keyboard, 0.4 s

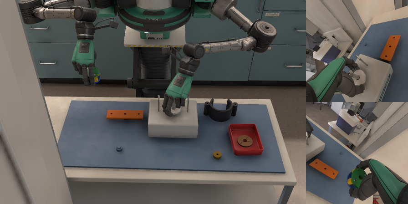R -231 800 1034, 0 100 2, -4 2 -100, 51, tips 15 13 124, 24 80 125, 6 80 125, -10 43 56, -22 42 51. L 66 890 966, 0 100 1, 54 0 84, 45, tips 16 -18 125, 24 -78 125, 6 -77 125, -10 -43 56, -22 -41 51. Base. Camera 1808, -1 67 75, 100 1 0

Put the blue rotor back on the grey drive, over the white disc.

R> d6 r7 s1 x15 L> thumb -1 16 2 index 1 -9 1 middle 0 -8 1
